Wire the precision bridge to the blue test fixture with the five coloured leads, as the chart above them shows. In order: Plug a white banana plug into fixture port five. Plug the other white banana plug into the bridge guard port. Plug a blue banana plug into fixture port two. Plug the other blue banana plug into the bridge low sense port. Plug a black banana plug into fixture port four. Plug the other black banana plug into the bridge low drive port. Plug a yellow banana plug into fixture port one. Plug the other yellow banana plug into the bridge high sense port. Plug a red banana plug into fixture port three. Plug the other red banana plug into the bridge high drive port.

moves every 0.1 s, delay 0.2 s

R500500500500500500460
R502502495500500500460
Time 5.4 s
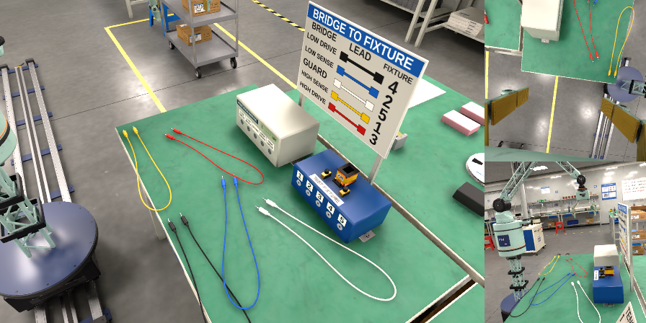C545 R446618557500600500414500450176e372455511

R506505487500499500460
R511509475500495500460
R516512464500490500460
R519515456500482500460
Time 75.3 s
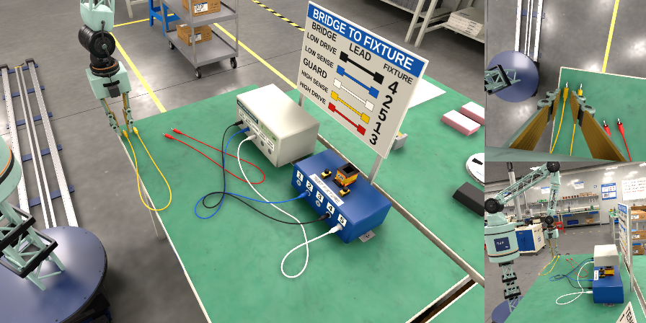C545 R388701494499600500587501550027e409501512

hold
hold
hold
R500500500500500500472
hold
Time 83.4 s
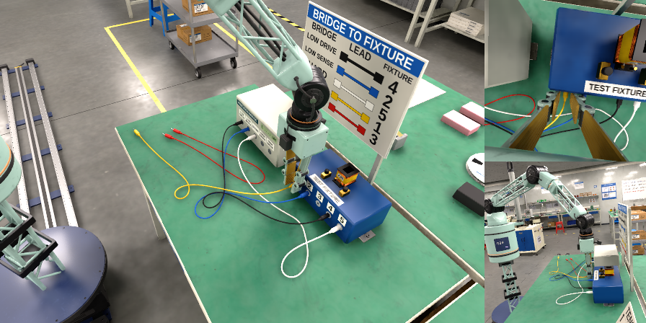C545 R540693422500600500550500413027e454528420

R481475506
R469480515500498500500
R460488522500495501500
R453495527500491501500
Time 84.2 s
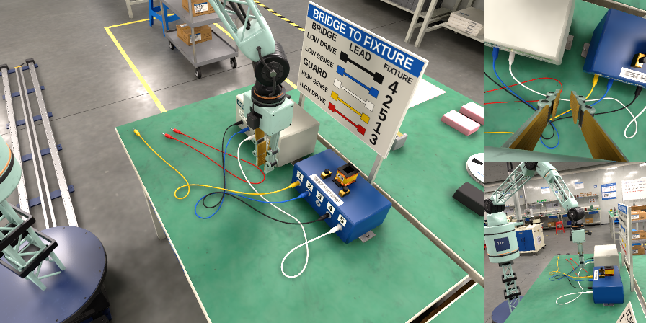C545 R513683436502600500565499424027e444501430

R450499528500480503500
R451500528500480503500
R451500528500480502500
R451500528500480502500
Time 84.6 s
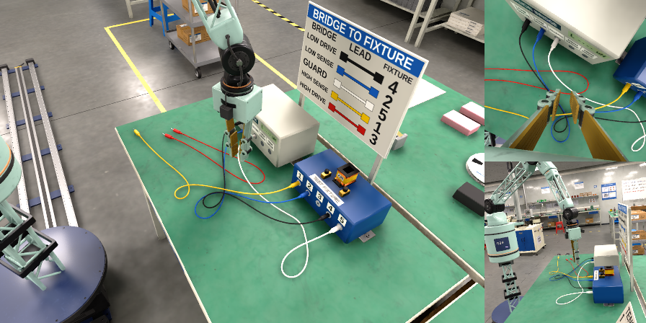C545 R492682447502600500584498446027e439492439

R451500528500480502500
R451500528500480502500
R451500528500480503500
R451500528500480503500
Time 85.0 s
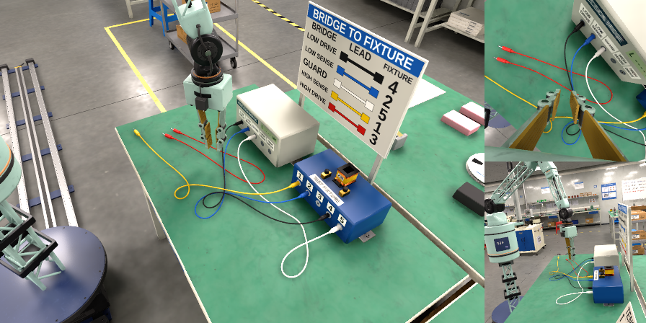C545 R472682459502600499596498472027e433486450

R452500528500481502500
R451500527501481502500
R451501528501480502500
R452500527500480502500
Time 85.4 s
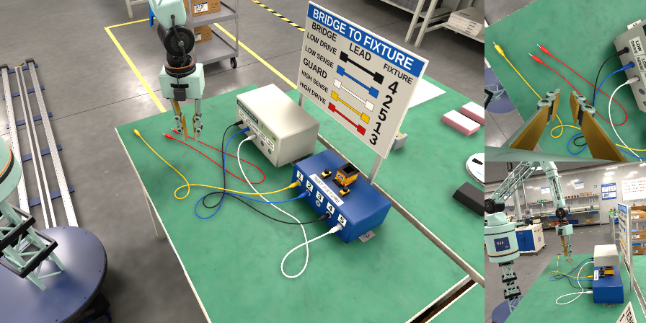C545 R451682471502600500600498501027e426482462

R452500528500481502500
R452500528500481502500
R452500527500480501500
R452500527499480501500
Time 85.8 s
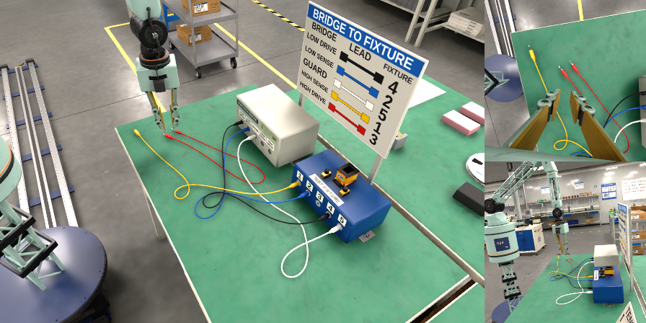C545 R430682482501600500596499529027e419480476

R451500528499481501500
R451503529500483501500
R452505528500485501500
R459508524501490502500
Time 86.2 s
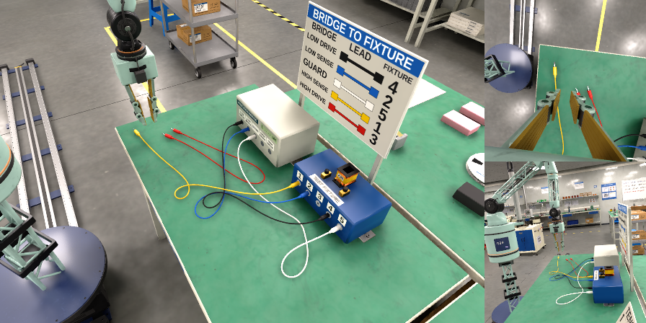C545 R410682493501600499584499554027e409480493

R470512519501495502500
R481512512
R491510506
R498506502
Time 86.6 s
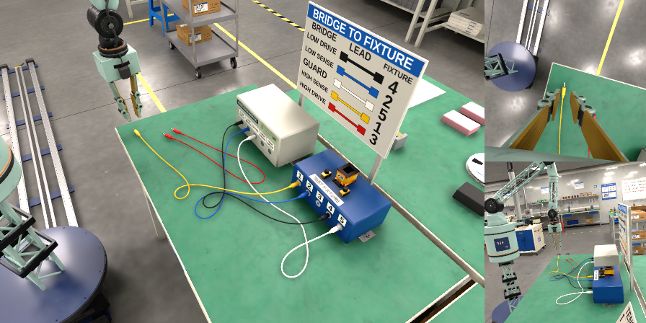C545 R396686501501600499579500562027e402484507

R501503500501500501500
hold
hold
R502505497
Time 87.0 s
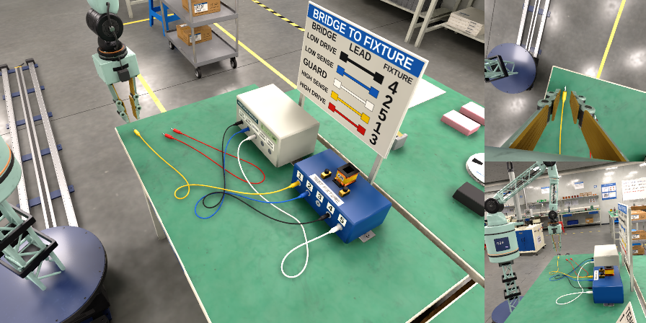C545 R396688501500600500579500562027e402486507

R505512494
R508521490
R509526489500499500500
R507526490
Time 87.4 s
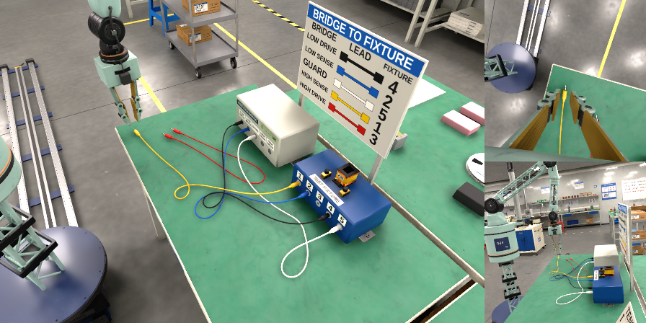C545 R397693499500600500579500562027e407491506

R505523494
R502516497
R501509499
hold
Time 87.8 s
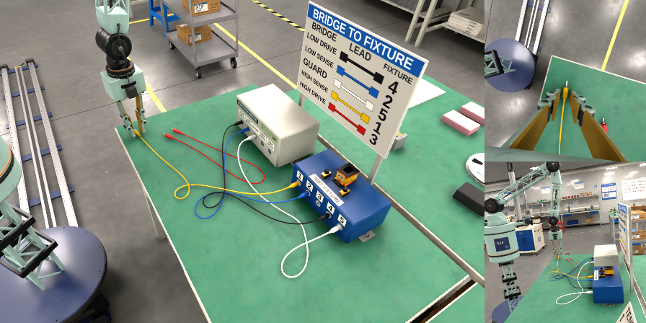C545 R400702496499600500578501563027e413501506

hold
hold
R499500500500500500472
hold
hold
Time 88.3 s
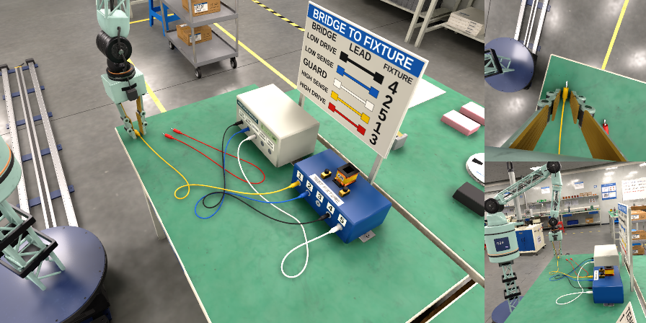C545 R400703496500600500578500563027e413502507

hold
hold
hold
hold
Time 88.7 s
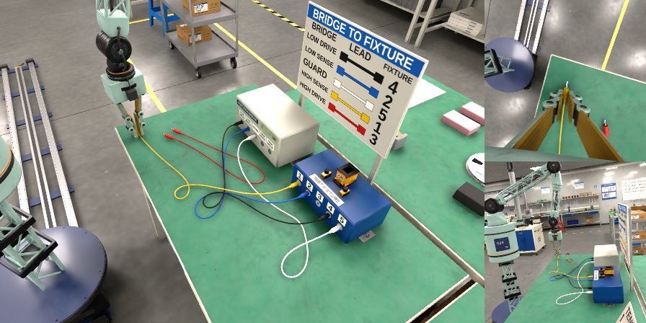C545 R399703496500600500578500563011e413502507

hold
R500491500
R501480500500501500500
R505468498500503500500
R512463495500507500500
R527467490500514501500
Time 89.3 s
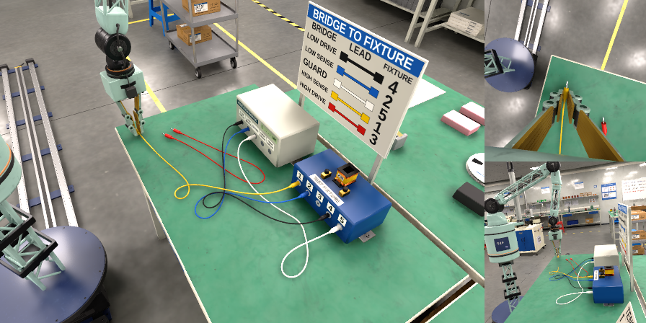C545 R400697496500600500579500562011e411494504

R540476485500521501500
R550489482499525501500
R553496480499527500500
R554500481500527499500
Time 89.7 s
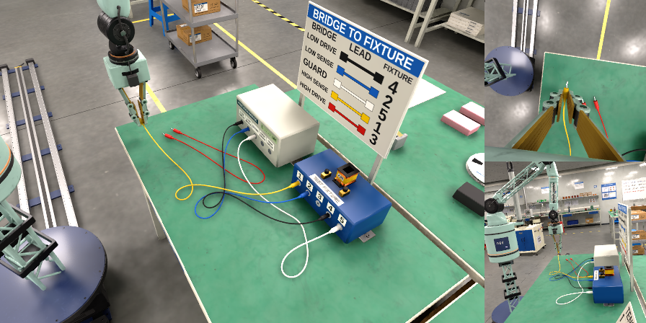C545 R412685491499600501591500542011e414482489

R553501482500527499500
R552502481501527499500
R553502479500528498500
R554502479500528498500
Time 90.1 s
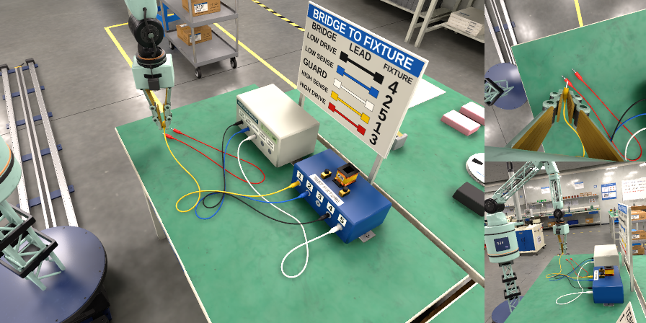C545 R435685484498600500600502504011e422484475

R554501480499527498500
R554501479499527498500
R554501479499527498500
R554501479499527498500
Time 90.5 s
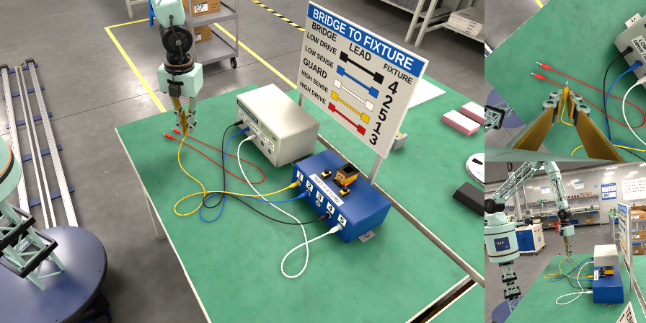C545 R457685475498600500593502464011e430488463

R554501480499527498500
R554501481499527498500
R554503482499526498500
R554508487500520497500
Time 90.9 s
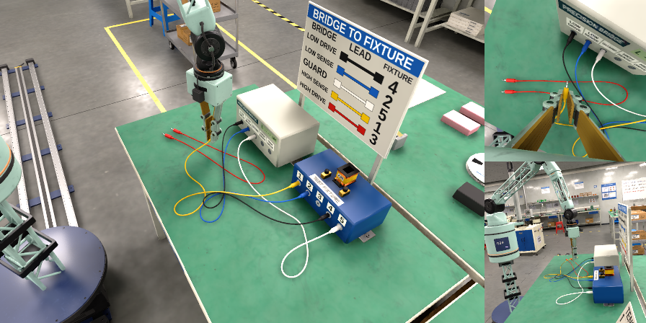C545 R480685467498600500572502431011e436494453

R550512493500514497500
R539516502499507497500
R527516508
R516513508
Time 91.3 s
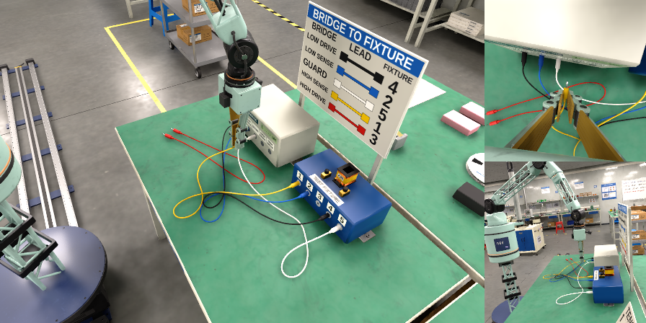C545 R501689463497600501551502414011e443506449

R509507505
R503503503501500498500
hold
hold
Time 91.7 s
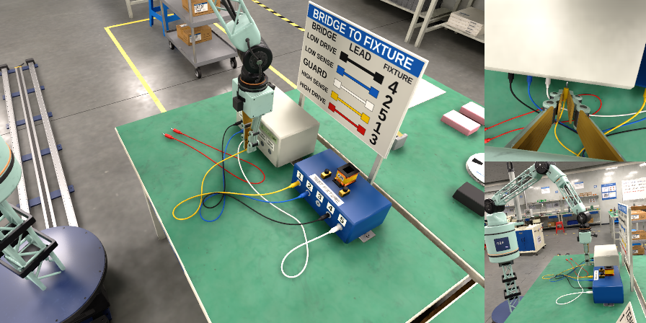C545 R507693465500600500550500414011e444510450

R500500501
hold
hold
R503500502
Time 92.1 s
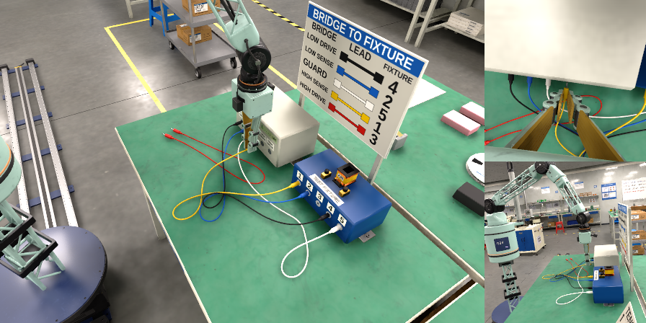C545 R507693466500600500550500413011e444510450

R505500504
R507500505
R507500504
R507500504
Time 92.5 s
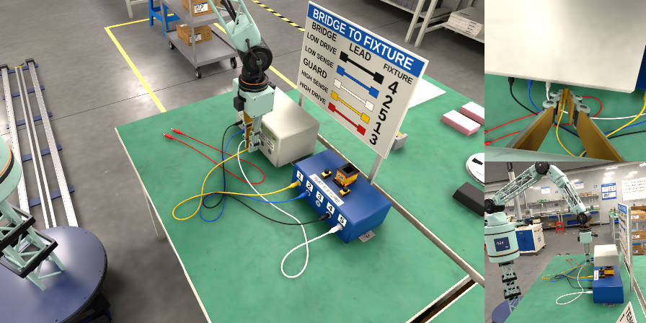C545 R509693467500600500550500413011e445511451

R509500505
R510500506
R511500507
R509500505
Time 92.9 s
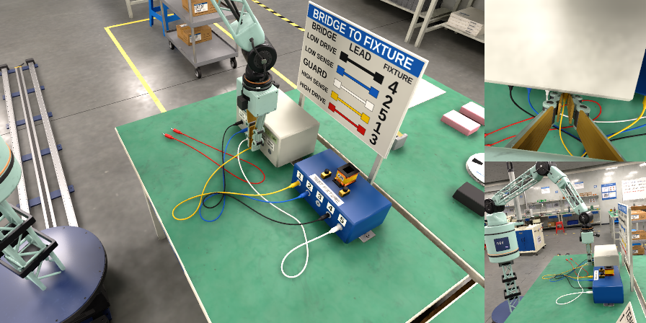C545 R512693468499600500550500413011e445514452

R509500505
hold
hold
R503500502
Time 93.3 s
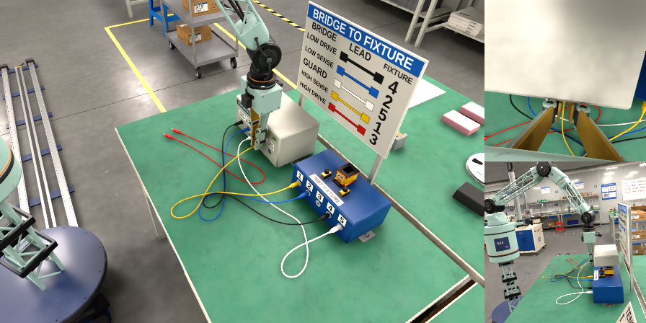C545 R514693469499600500550500413011e445515452

R501500501
R499500500
R498500499
hold
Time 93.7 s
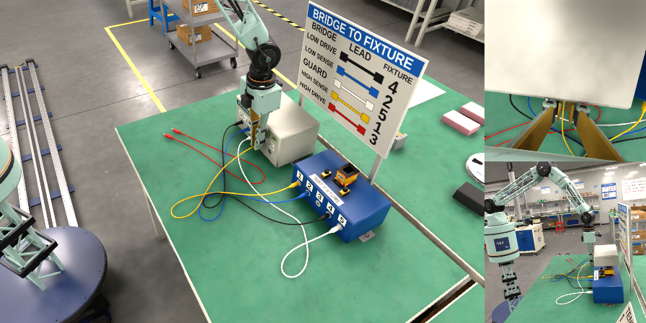C545 R513693469500600500550500413011e445514452

hold
R498499500500500501516
hold
hold
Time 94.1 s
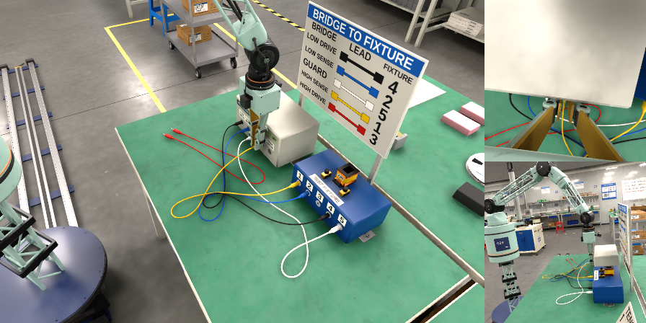C545 R513693469500600500550500413011e445514452

hold
hold
hold
R500495499
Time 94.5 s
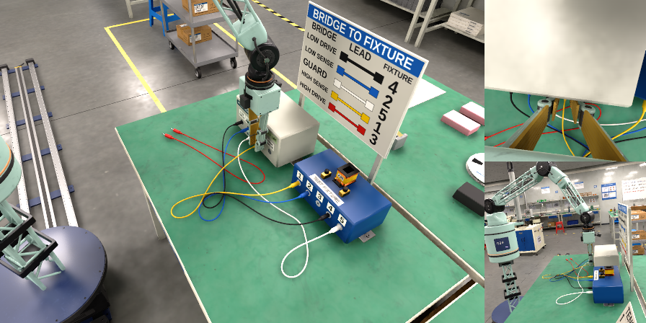C545 R513693469500600500550500413027e445514452

R499487499
R491478501
R480475504
R467480508499494500500
R459488512499485500500
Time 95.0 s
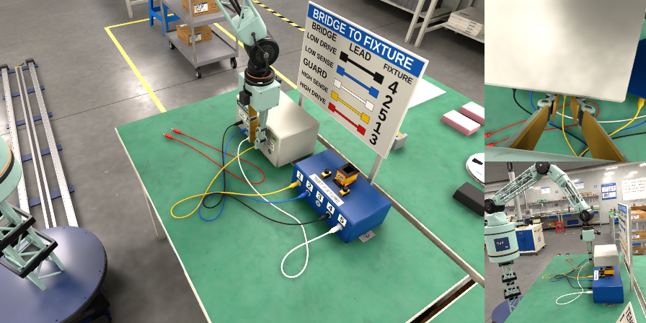C545 R511687469500600501550500413027e442505452

R456496514499476501500
R458499513500471502500
R461500512500469502500
R461500512500468502500
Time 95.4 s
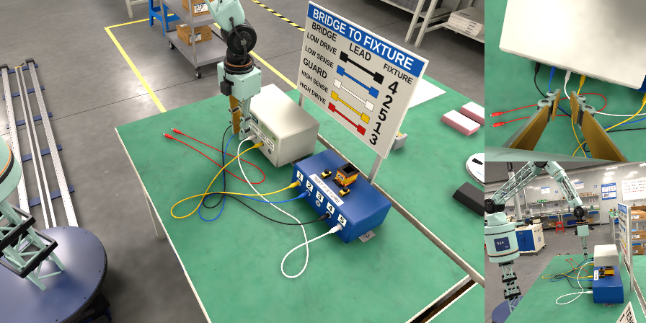C545 R494683474502600500570499428027e435495458

R461500513499468502500
R462500512499468502500
R462500512500468502500
R462499512500469502500
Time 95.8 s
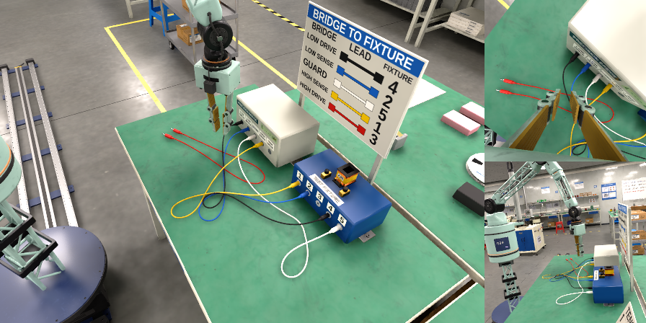C545 R478682479502600500594498467027e430490464

R462499512500469502500
R462500513500469501500
R462500512500468501500
R461499512500468501500
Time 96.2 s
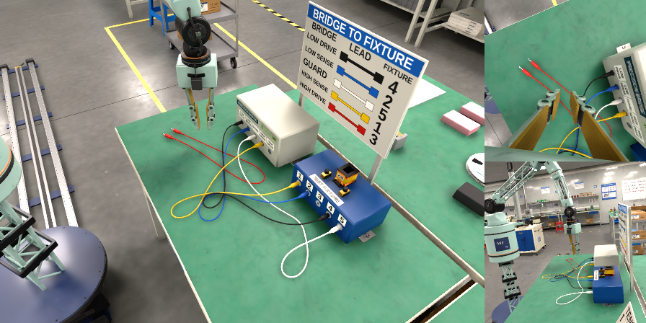C545 R462682484501600500599499513027e425485470

R462500512500469502500
R462501512500469502500
R462502512500469502500
R461504513499470501500
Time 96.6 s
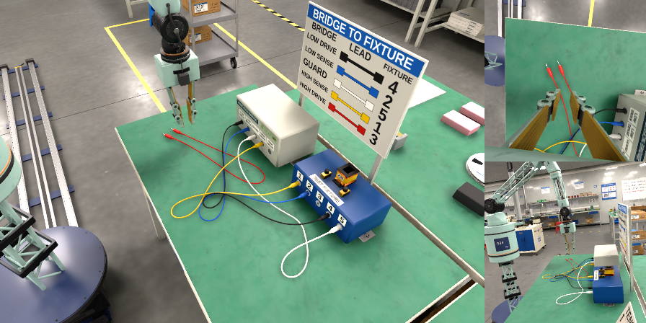C545 R446682489501600500583499556027e420482478

R464508512499476501500
R470511510500485501500
R480512505500494501500
R489511501
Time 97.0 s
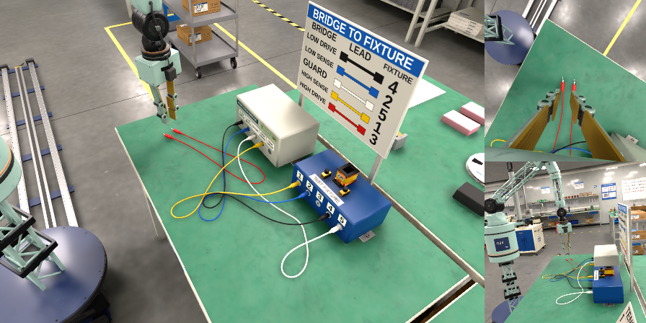C545 R430684494501600500555500584027e415483487

R496507500
hold
hold
R502506498
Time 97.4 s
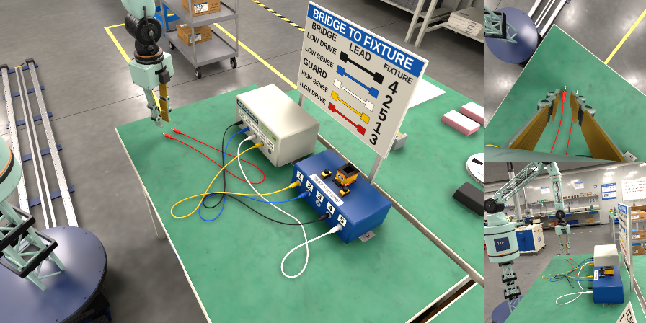C545 R426688495500600500553500585027e416486489

R506512496
R510521493
R511526492
R509527493
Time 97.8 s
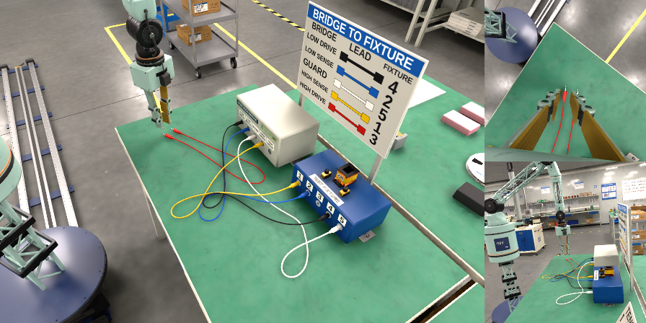C545 R428691494500600500553500585027e419490488

R506523496
R502515498
R501508500
R501503500
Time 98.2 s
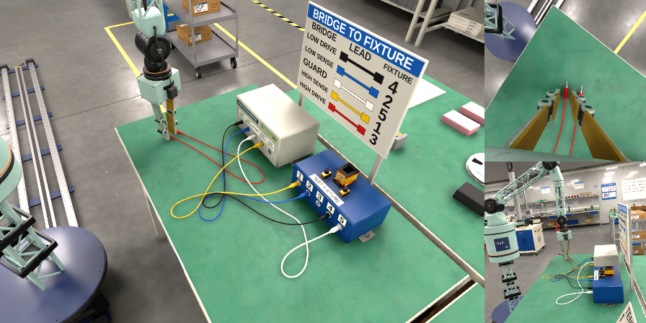C545 R431702491499600500553501585027e425500488

R500501500
hold
R499500500500499500472
hold
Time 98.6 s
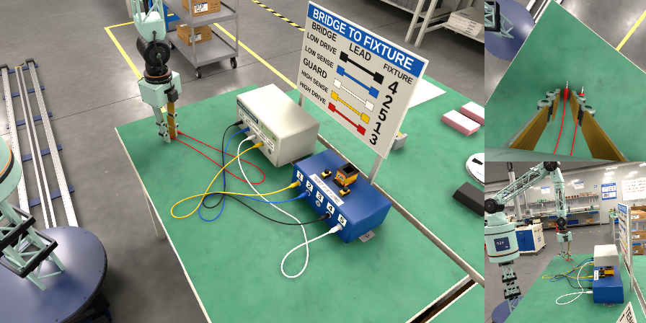C545 R431703491500600500553500585027e425501488

R500500500500500500500
hold
hold
hold
hold
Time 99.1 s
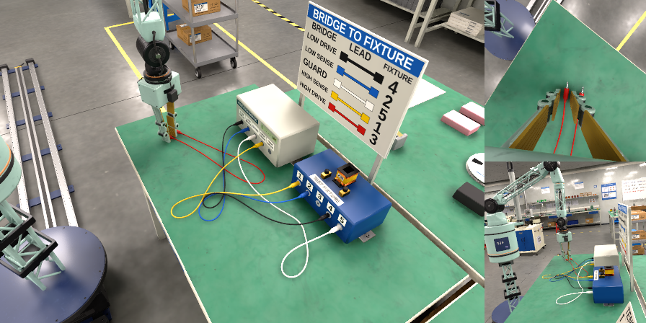C545 R431703491500600500552500585027e425501488

hold
hold
hold
hold
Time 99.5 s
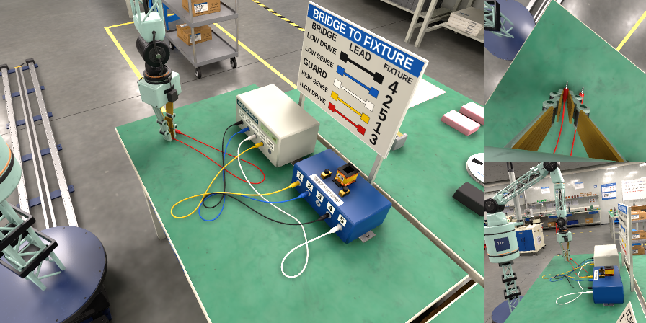C545 R431703491500600500552500585011e425501488

hold
R500491500
R501480499
R504467496500502500500
R510462490500505500500
R522467480500511501500
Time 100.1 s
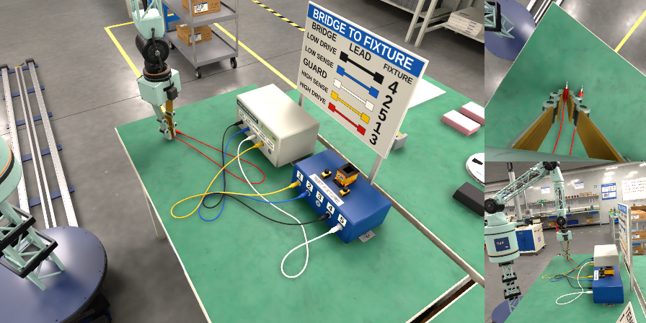C545 R431697491501600500552500585011e423493486

R533477469499517501500
R541490463500522501500
R543497461500524501500
R543500460499525500500
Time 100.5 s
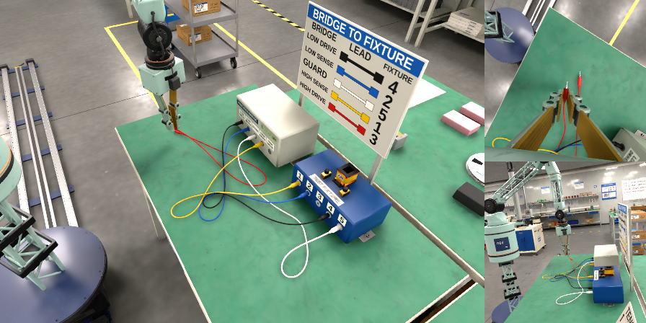C545 R441685482500600500567500574011e425484471

R543501459499525499500
R542500459499525498500
R543500459499525498500
R542501459498525499500
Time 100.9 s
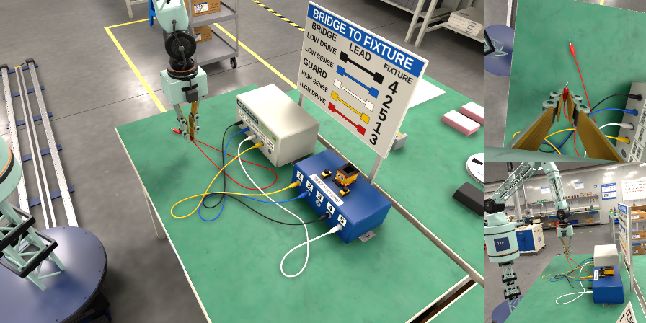C545 R459685465498600501589501545011e432487454

R542501459498525499500
R542501459498525498500
R543501460499525498500
R543501460499525498500
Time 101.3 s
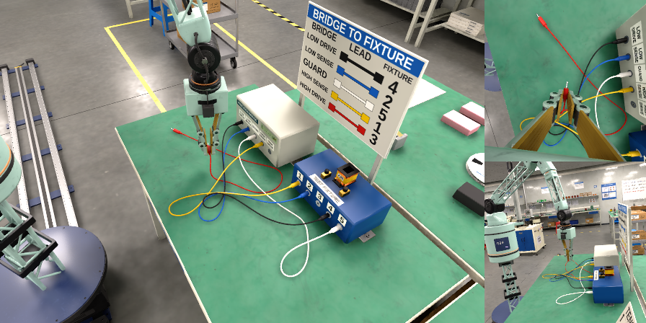C545 R477685449498600501600502510011e438491439

R543501460499525498500
R543501460499525498500
R542501460499525498500
R542502460499525499500
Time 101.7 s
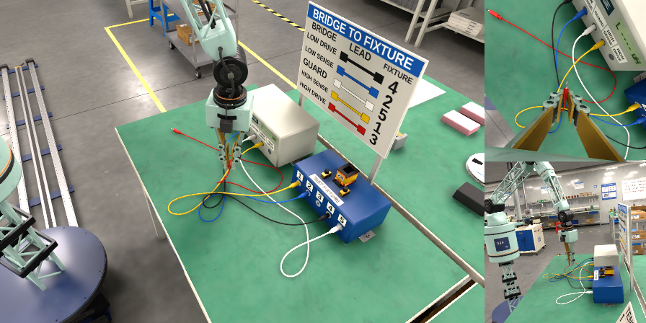C545 R495685432498600501596502473011e442497425

R543500461498525498500
R543501460498525498500
R542501461498524498500
R542501460499524498500
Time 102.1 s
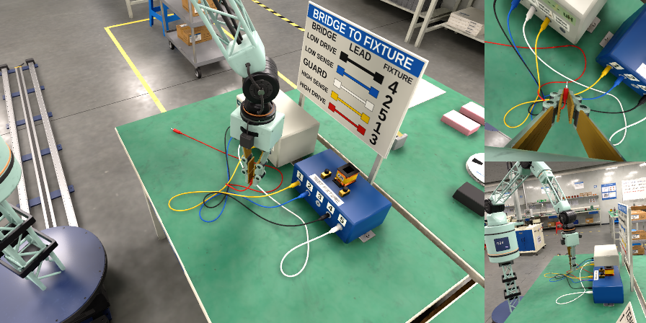C545 R513685416498600501580502440011e447506414

R543502462499522498500
R545507469499516498500
R545512478499510497500
R538517492499505497500
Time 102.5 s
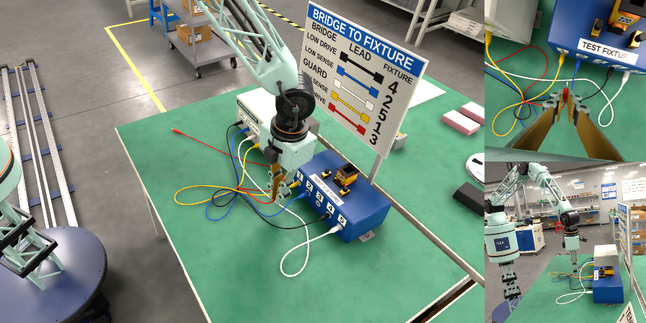C545 R531686400498600501556502417011e451520404

R528518503
R517514508
R509507507
R504502504
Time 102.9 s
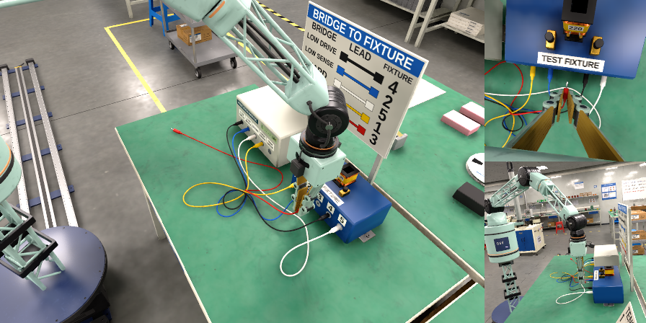C545 R545692397498600501550502413011e455535403

R502501502500500499500
hold
hold
hold
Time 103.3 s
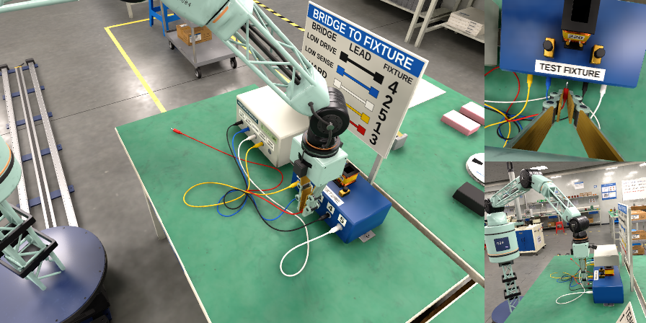C545 R547693398500600500550500413011e455535404

R503500502
R506500504
R507500504
R507501504
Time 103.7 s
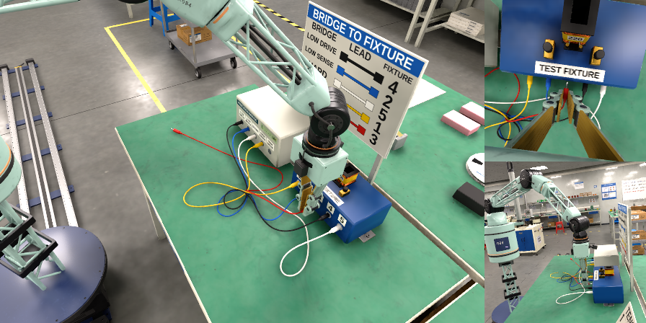C545 R548693399500600500550500413011e455536405

R508500504
R509500505
R510500506
R510500506
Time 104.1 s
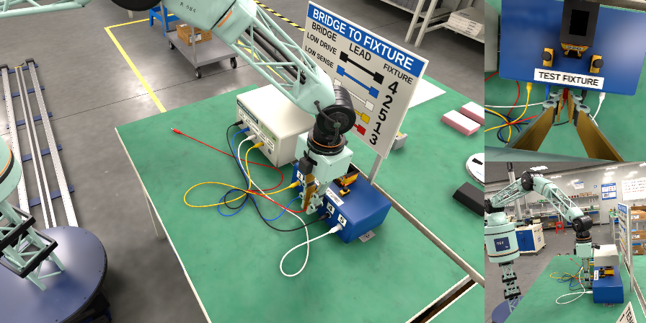C545 R551693401499600500550500413011e456539406

R509500505
R508500504
R507500503
hold
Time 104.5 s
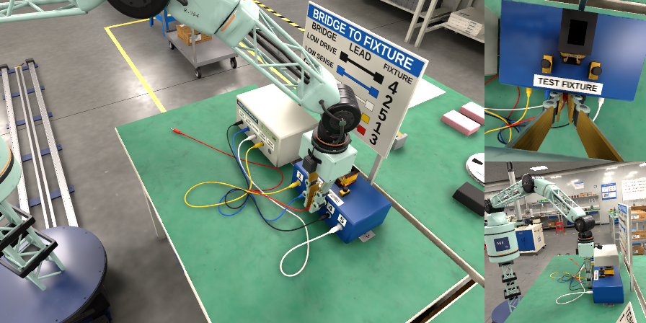C545 R553693402499600500550501414011e457543407

R503500502
R501500500
R499500500
R498500499
